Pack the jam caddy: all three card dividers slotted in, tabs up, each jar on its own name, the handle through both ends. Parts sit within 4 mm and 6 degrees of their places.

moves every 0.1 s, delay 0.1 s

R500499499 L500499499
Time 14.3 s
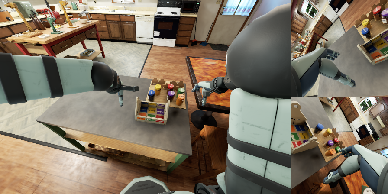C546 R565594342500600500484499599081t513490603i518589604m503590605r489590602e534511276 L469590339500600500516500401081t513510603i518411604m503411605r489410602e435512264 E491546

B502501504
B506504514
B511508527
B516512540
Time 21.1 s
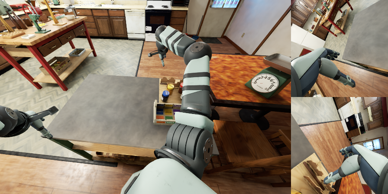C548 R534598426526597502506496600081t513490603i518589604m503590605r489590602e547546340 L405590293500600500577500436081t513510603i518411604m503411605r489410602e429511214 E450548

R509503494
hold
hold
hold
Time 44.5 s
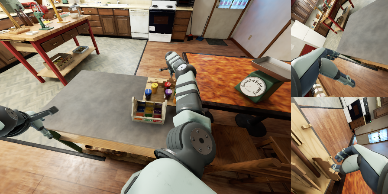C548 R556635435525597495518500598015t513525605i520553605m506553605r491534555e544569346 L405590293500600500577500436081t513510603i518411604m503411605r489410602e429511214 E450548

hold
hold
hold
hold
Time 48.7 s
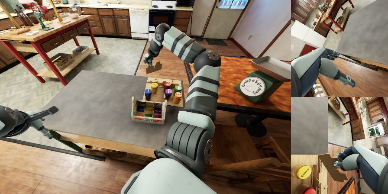C548 R503594406522596516441500581000t513534605i520546605m506544606r491535548e557551338 L405590293500600500577500436081t513510603i518411604m503411605r489410602e429511214 E450548

R459499464499483500500
R459500464500483500500
R459499463500483500500
R461498462500482500500e489495502
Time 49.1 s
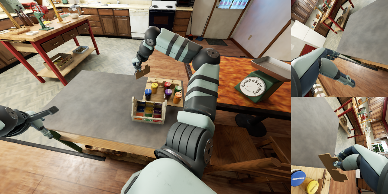C548 R484593391517596521422500563000t513534605i520545605m506544606r491536548e553547339 L405590293500600500577500436081t513510603i518411604m503411605r489410602e429511214 E450548

R463499460500482501500e489497502
R466499458499483501500e488494501
R467499457499483500500e487492501
R469499455500483500500
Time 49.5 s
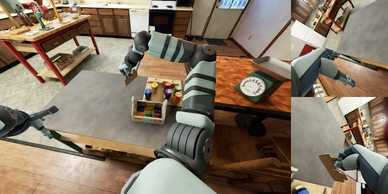C548 R467593374511596524408500540000t513534605i520545605m506544606r491536548e548544339 L405590293500600500577500436081t513510603i518411604m503411605r489410602e429511214 E450548

R470499454500483500500
R471498456500484500500
R474499459500485500500
R480499469500488501500
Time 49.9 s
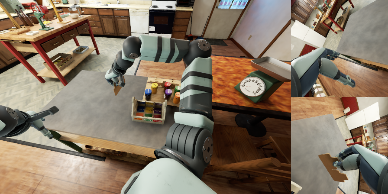C548 R454593355505596526401501516000t513534605i520545605m506544606r491536548e541540339 L405590294500600500577500436081t513510603i518411604m503411605r489410602e429511215 E450548

R487499479499492501500
R494499489499496500500
hold
hold
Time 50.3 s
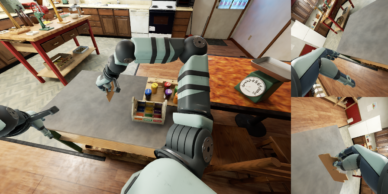C548 R449593347502597526400501506000t513534605i520545605m506544606r491536548e539539338 L405590294500600500577500436081t513510603i518411604m503411605r489410602e429511215 E450548

Rt499509497m500495498
hold
hold
R500500500
hold
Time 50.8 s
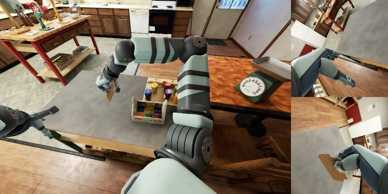C548 R449593348502597526400501506000t513534605i520545605m506545606r491536548e539539338 L405590294500600500577500436081t513510603i518411604m503411605r489410602e429511215 E450548

hold
hold
B497498499
B488492495
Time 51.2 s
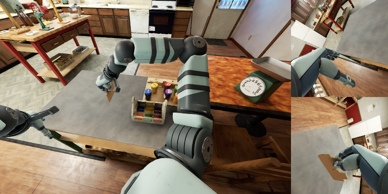C548 R449594348502597526400501506000t512534605i520545605m506545606r491536548e540539338 L405590294500600500577500436081t513510603i518411604m503411605r489410602e430511215 E450548

B475483491
B463475487
B456470485
B455469484
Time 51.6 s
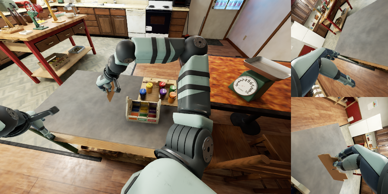C548 R450594347502597526400501506000t512534605i520545605m506545606r491536548e545539338 L406590293501600500577500436081t513510603i518411604m503411605r489410602e434511214 E450548

B458472485
B465477487
B476484491
Rt501509497 B489492496
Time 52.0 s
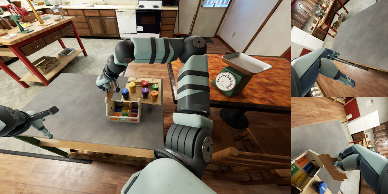C548 R448593348502597526400500506000t512534605i520545605m506545606r491536548e538539338 L404590294500600500577500436081t513510603i518411604m503411605r489410602e428512215 E450548

hold
hold
hold
hold
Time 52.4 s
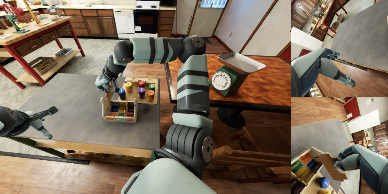C548 R448594348502597526400501506000t513534605i520545605m506545606r491536548e539539338 L404590294501600500577499436081t513510603i518411604m503411605r489410602e429512215 E450548

hold
hold
hold
hold
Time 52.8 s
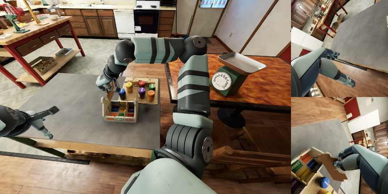C548 R449593348502597526400500506000t513534605i520545605m506545606r491536548e539539338 L405590294500600500577500436081t513510603i518411604m503411605r489410602e429511215 E450548

hold
R501506498
R501514498501499501500
R501524498501499502500
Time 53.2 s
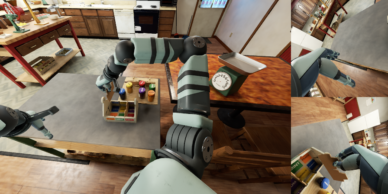C548 R449596348502596526400500506000t513534605i520545605m506545606r491536548e539540339 L405590294500600500577500436081t513510603i518411604m503411605r489410602e429511215 E450548

R500532499502499502500
R500539499502498503500
R501541498502498503500
R501539497502498503500
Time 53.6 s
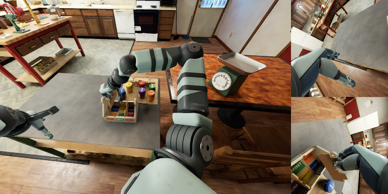C548 R449611348498596528400497503000t513534605i520545605m506545606r491536548e540548343 L405590294500600500577500436081t513510603i518411604m503411605r489410602e429511215 E450548

R501534497
R500525498501499501500
R500516499
R500507499
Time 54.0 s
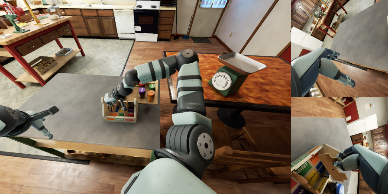C548 R449624348495595530400494502000t513534605i520545605m506545606r491536548e539554344 L405590293500600500577500436081t513510603i518411604m503411605r489410602e429511214 E450548

hold
hold
hold
hold
R500504497500499501500
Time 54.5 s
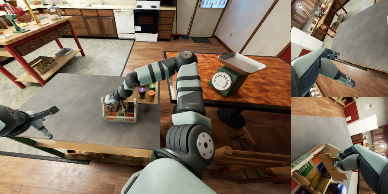C548 R449625348495595530400494502000t513534605i520545605m506545606r491536548e539554345 L405590294500600500577500436081t513510603i518411604m503411605r489410602e429511215 E450548

R500508496
R500505497499499500500
R500501498
hold
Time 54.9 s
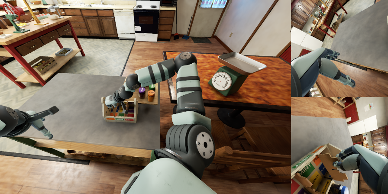C548 R448628347494595529400494500000t513534605i520545605m506545606r491536548e539555345 L405590294500600500577500436081t513510603i518411604m503411605r489410602e429511215 E450548

hold
R501502499501500500500e499504501
R501505499e499507502
R500507498
R500509499m498494497
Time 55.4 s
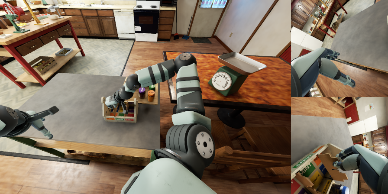C548 R449630347494595530400494500000t513534605i520545605m506545606r491536548e539557346 L405590294500600500577500436081t513510603i518411604m503411605r489410602e429511215 E450548

R500513499
R500517499
R500519499501500501500
R500519498
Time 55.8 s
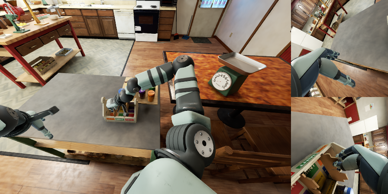C548 R448636347494595530400494500000t513534605i520545605m505545606r491536548e538560346 L405590294500600500577500436081t513510603i518411604m503411605r489410602e429511215 E450548

R500515498
R500510499
R500504499500500500500
hold
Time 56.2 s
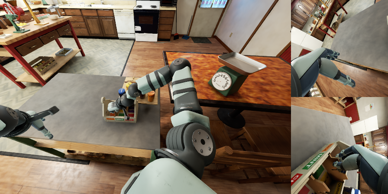C548 R448642347494595531400493500000t513533605i520545605m505544606r491536548e536563347 L405590294500600500577500436081t513510603i518411604m503411605r489410602e429511215 E450548

hold
Rt501507498i499497499m500496498
Rt500502499i500499499m500499499
Rt500499500i500501500m500501500
hold
Rt500499500i500501500m500501500
Rt500499500i500501500m500501500
Rt500497500i500503500m500503500
Rt500494499i500507500m500507499r500499502
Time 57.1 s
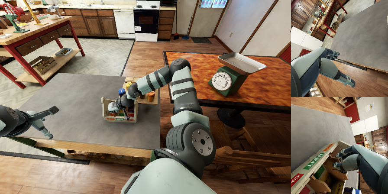C548 R448642347494595530400493500004t512531605i520547605m505547606r491536548e536563347 L405590294500600500577500436081t513510603i518411604m503411605r489410602e429511215 E450548

Ri500506500r500499504
Ri500504500r500498505
Rt500499500r500499505
Rr500500504
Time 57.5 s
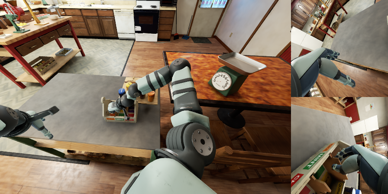C548 R448642347494595530400493500014t512526604i520553605m505553605r491534553e536563347 L405590294500600500577500436081t513510603i518411604m503411605r489410602e429511215 E450548

R500498499
R500490499m501500500
R501481500r500500501
R503476503500503500500t500499500
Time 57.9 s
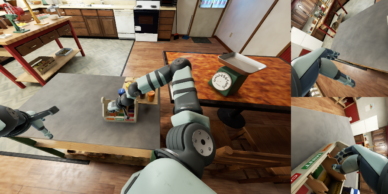C548 R449639347494595531400493500014t512526604i520553605m505553605r491534555e538561346 L405590293500600500577500436081t513510603i518411604m503411605r489410602e429511214 E450548

R505475508499506500500
R508480517498511501500
R512488525497516502500
R514492528497517502500
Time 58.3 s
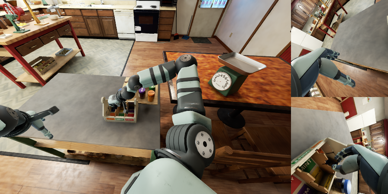C548 R452630355497596528402492516015t512525604i520553605m506553605r491534555e542558345 L405590294500600500577500436081t513510603i518411604m503411605r489410602e429511215 E450548

R514492529497517502500
R514492528497518502500e508504499
R514493528498518502500
R514495528498517502500
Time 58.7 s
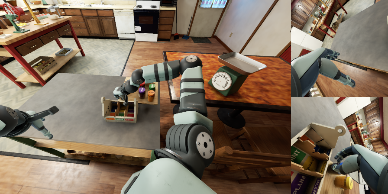C548 R459627368500597524410490542015t512525604i520553605m506553605r491534555e546559344 L405590293500600500577500436081t513510603i518411604m503411605r489410602e429511214 E450548

R514495529498517502500
R515496529497518502500
R514497528497518502500
R514498528497518502500
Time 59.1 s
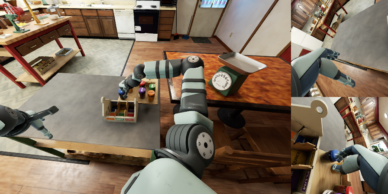C548 R465626381503598519425490565015t512525604i520553605m506553605r491534555e547558344 L405590293500600500577500436081t513510603i518411604m503411605r489410602e429511214 E450548

R515499529498517502500
R515499529498517502500
R515499529497518502500
R514499528497518501500
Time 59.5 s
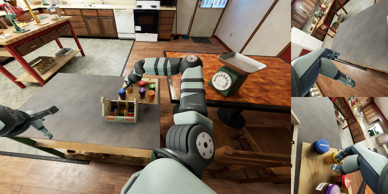C548 R472626394504599513445491583015t512525604i520553605m506553605r491534555e545558345 L405590293500600500577500436081t513510603i518411604m503411605r489410602e429511214 E450548

R514500528498517501500
R514501529498517502500
R515501529497518502500
R515502528497518502500e483505503
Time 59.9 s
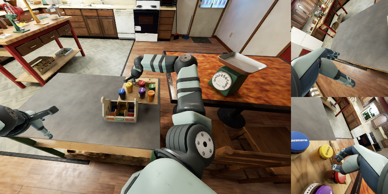C548 R478627407504600507469494595015t512525604i520553605m506553605r491534555e539557345 L405590293500600500577500436081t513510603i518411604m503411605r489410602e429511214 E450548

R515502528498517502500
R515503529498517502500
R514503528498517502500
R513505526498517502500
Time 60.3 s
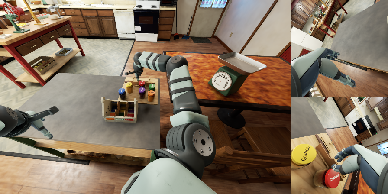C548 R484629420502600502495498600015t512525604i520553605m506553605r491534555e530560347 L405590293500600500577500436081t513510603i518411604m503411605r489410602e429511214 E450548

R512507523498515502500
R508511514499509501500
R504513504
R502508499
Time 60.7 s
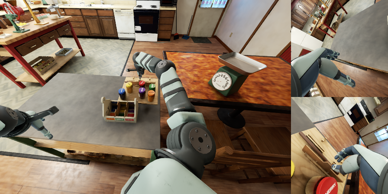C548 R488634427500600499510501600015t512525604i520553605m506553605r491534555e521565347 L405590293500600500577500436081t513510603i518411604m503411605r489410602e429511214 E450548

hold
hold
hold
hold
hold
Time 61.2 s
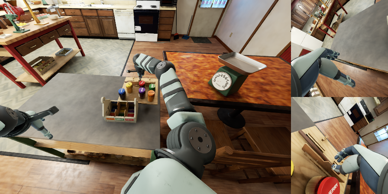C548 R488635427500600500509500600015t512525604i520553605m506553605r491534555e521566347 L405590293500600500577500436081t513510603i518411604m503411605r489410602e429511214 E450548

R499505495
R498511492
R499515493
R501515497
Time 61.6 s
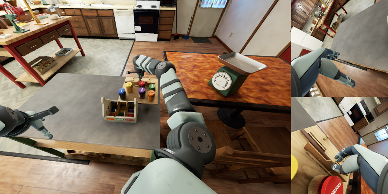C548 R487639425500600500509500600015t512525604i520553605m506553605r491534555e522567347 L405590293500600500577500436081t513510603i518411604m503411605r489410602e429511214 E450548

R501509499
R500502498
hold
hold
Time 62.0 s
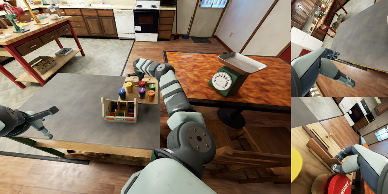C548 R487642425500600500509500600015t512525604i520553605m506553605r491534555e521569347 L405590293500600500577500436081t513510603i518411604m503411605r489410602e429511214 E450548

hold
Rt500504500i500497500m500497500
Rt500505500i500496500m500495500
Ri500496500
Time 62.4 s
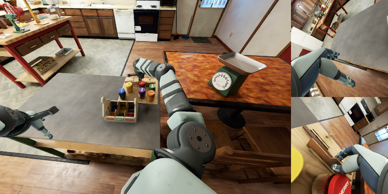C548 R487642425500600500509500600011t512528605i520551605m506551605r491534555e521568347 L405590293500600500577500436081t513510603i518411604m503411605r489410602e429511214 E450548

Rt500505500i500495500m500495500
Rt500505500i500495500m500495500
Rt500505500i500495500m500495500
Rt500505500i500495500m500495500
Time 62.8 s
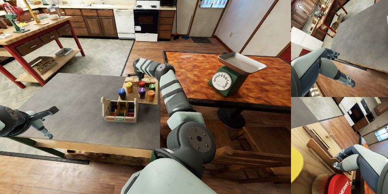C548 R487642425500600500509500600001t512532605i520546606m506546606r491534555e521568347 L405590293500600500577500436081t513510603i518411604m503411605r489410602e429511214 E450548

Rt501504498i499499499m499499499
Rt501508497i499498499m499497498r500500498
Rt501509496i499498498
R500494499t501509497i499496499m500495498r500500497
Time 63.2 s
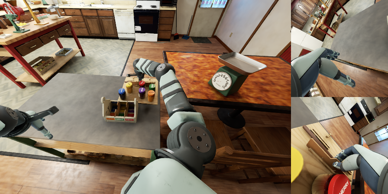C548 R487642425500600500509500600000t512533604i520545605m505545605r491534554e521569347 L405590293500600500577500436081t513510603i518411604m503411605r489410602e429511214 E450548

R500485498
R500474497r500500498
R500464496500499500500
R499456493500497500500r500500498
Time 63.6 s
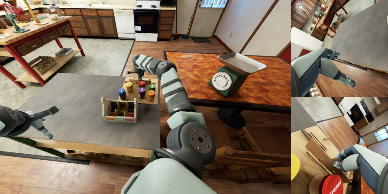C548 R487632425500600500509500600000t512533604i520545606m506545606r491534552e523563347 L405590293500600500577500436081t513510603i518411604m503411605r489410602e429511214 E450548

R497452488500495500500
R495450484500494500500e511478495
R494451482500493500500r500500498e510480495
R491456476500492500500
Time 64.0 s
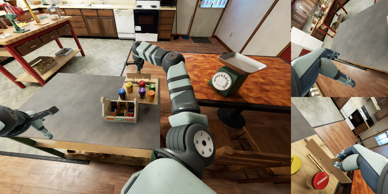C548 R485611419500600500500500600000t512533604i520545606m506545606r492534550e529553345 L405590293500600500577500436081t513510603i518411604m503411605r489410602e429511214 E450548

R487463468500492500500
R484473460499492500500r500501499
R481484455499492500500e509485493
R480494452500492500500e506482492
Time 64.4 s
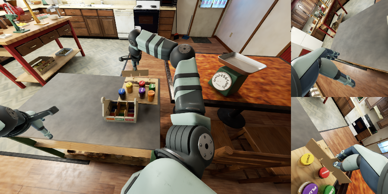C548 R478599403500600500487500599000t512533604i520545606m506545606r491535548e535545342 L405590293500600500577500436081t513510603i518411604m503411605r489410602e429511214 E450548

R481500451500493499500e502480490
R481504452500493500500r500501499e498480490
R481508452499493500500e495486493
R481512453499493500500
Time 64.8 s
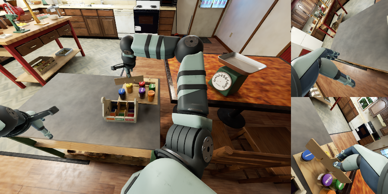C548 R469601383500600500476500597000t512533604i520545606m506545606r491536548e535537338 L405590293500600500577500436081t513510603i518411604m503411605r489410602e429511215 E450548

R482516455500493500500
R482519456500493500500
R482520456500493500500
R484523461500493500500
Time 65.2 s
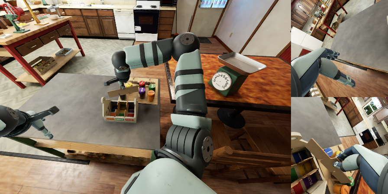C548 R461610363500600500466500594000t512533604i520545606m506545606r491536547e529536337 L405590294500600500577500436081t513510603i518411604m503411605r489410602e429511215 E450548

R488528470500495500500
R493528481499497500500
R497522492
R500514498
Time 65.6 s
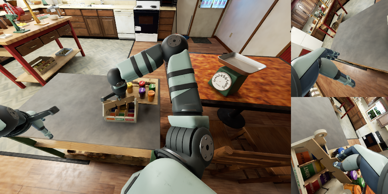C548 R457621355500600500461500592000t512533604i520545606m506545606r491536547e523538338 L405590294500600500577500436081t513510603i518411604m503411605r489410602e429511215 E450548

hold
R501500498
hold
hold
